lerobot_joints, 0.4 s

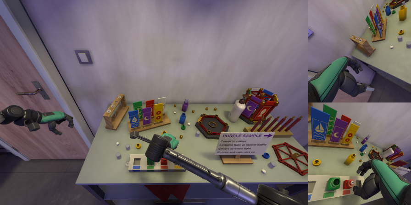R joints 24 21 -62 111 -6 -103 86, 381 -46 946, -1 0 -100, 88 -48 0, 39, tips 14 20 124, 24 74 125, 6 73 125, -10 40 62, -22 39 56. L joints 40 73 -57 76 109 -41 -47, 484 459 969, 1 0 -100, -86 50 -1, 39, tips 15 -20 124, 24 -74 126, 6 -73 125, -10 -40 66, -21 -39 60. Torso joints 422. Base. Head 0 40. Camera 87 0 1491, 76 0 -65, 0 -100 0
{"right_j1.pos": 24.2, "right_j2.pos": 20.9, "right_j3.pos": -61.7, "right_j4.pos": 110.7, "right_j5.pos": -6.2, "right_j6.pos": -103.1, "right_j7.pos": 86.1, "right_grip.pos": 40, "right_thumb_x.pos": 14.0, "right_thumb_y.pos": 20.0, "right_thumb_z.pos": 123.8, "right_index_x.pos": 23.6, "right_index_y.pos": 74.0, "right_index_z.pos": 125.4, "right_middle_x.pos": 5.8, "right_middle_y.pos": 73.4, "right_middle_z.pos": 125.0, "right_ring_x.pos": -9.8, "right_ring_y.pos": 40.2, "right_ring_z.pos": 61.5, "right_little_x.pos": -21.9, "right_little_y.pos": 39.2, "right_little_z.pos": 55.6, "left_j1.pos": 39.6, "left_j2.pos": 73.4, "left_j3.pos": -57.4, "left_j4.pos": 75.8, "left_j5.pos": 108.9, "left_j6.pos": -40.6, "left_j7.pos": -47.0, "left_grip.pos": 40, "left_thumb_x.pos": 14.5, "left_thumb_y.pos": -19.9, "left_thumb_z.pos": 124.1, "left_index_x.pos": 23.5, "left_index_y.pos": -73.6, "left_index_z.pos": 125.7, "left_middle_x.pos": 6.4, "left_middle_y.pos": -73.4, "left_middle_z.pos": 125.2, "left_ring_x.pos": -10.1, "left_ring_y.pos": -40.3, "left_ring_z.pos": 65.9, "left_little_x.pos": -21.3, "left_little_y.pos": -38.8, "left_little_z.pos": 59.5, "t1.pos": 422.4, "forward.pos": 0.0, "left.pos": 0.0, "turn_left.pos": 0.0, "pan.pos": 0.0, "tilt.pos": 40.4}

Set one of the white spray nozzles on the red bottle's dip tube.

{"right_j1.pos": 33.7, "right_j2.pos": 10.3, "right_j3.pos": -64.7, "right_j4.pos": 99.8, "right_j5.pos": -1.5, "right_j6.pos": -97.5, "right_j7.pos": 76.0, "right_grip.pos": 41, "right_thumb_x.pos": 14.0, "right_thumb_y.pos": 19.4, "right_thumb_z.pos": 123.9, "right_index_x.pos": 23.7, "right_index_y.pos": 74.0, "right_index_z.pos": 125.1, "right_middle_x.pos": 5.8, "right_middle_y.pos": 72.8, "right_middle_z.pos": 125.5, "right_ring_x.pos": -9.8, "right_ring_y.pos": 40.2, "right_ring_z.pos": 65.0, "right_little_x.pos": -21.8, "right_little_y.pos": 40.1, "right_little_z.pos": 58.1, "left_j1.pos": 39.5, "left_j2.pos": 73.5, "left_j3.pos": -57.5, "left_j4.pos": 76.0, "left_j5.pos": 108.9, "left_j6.pos": -40.5, "left_j7.pos": -46.8, "left_grip.pos": 40, "left_thumb_x.pos": 14.7, "left_thumb_y.pos": -20.0, "left_thumb_z.pos": 124.1, "left_index_x.pos": 23.5, "left_index_y.pos": -73.6, "left_index_z.pos": 125.7, "left_middle_x.pos": 6.3, "left_middle_y.pos": -73.5, "left_middle_z.pos": 125.1, "left_ring_x.pos": -10.2, "left_ring_y.pos": -40.4, "left_ring_z.pos": 65.4, "left_little_x.pos": -21.2, "left_little_y.pos": -38.9, "left_little_z.pos": 60.0, "t1.pos": 422.8, "forward.pos": 0.0, "left.pos": 0.1, "turn_left.pos": 0.0, "pan.pos": 0.0, "tilt.pos": 40.4}
